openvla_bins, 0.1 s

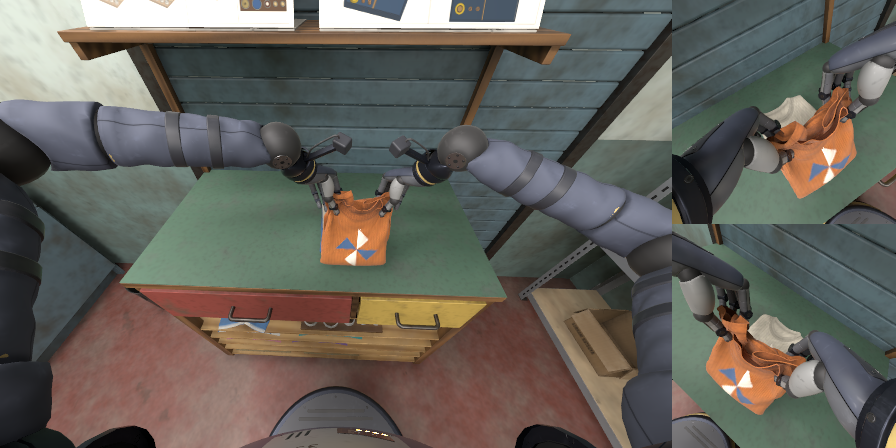R 111 -34 549, -30 79 53, -24 -60 76, 4, tips 16 39 124, 20 58 125, 5 58 125, -13 52 121, -28 54 110. L 1 -39 549, 30 79 53, -22 60 -77, 4, tips 16 -38 124, 22 -58 126, 4 -57 125, -13 -51 121, -28 -53 109. Base. Head 0 47. Camera 1334, 0 -68 -73

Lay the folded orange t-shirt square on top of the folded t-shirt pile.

128 126 133 124 127 127 0 128 128 128 128 128 128 128 128 128 128 128 128 128 128 128 128 126 132 124 128 128 0 128 128 128 128 128 128 128 128 128 128 128 128 128 128 128 128 128 128 128 128
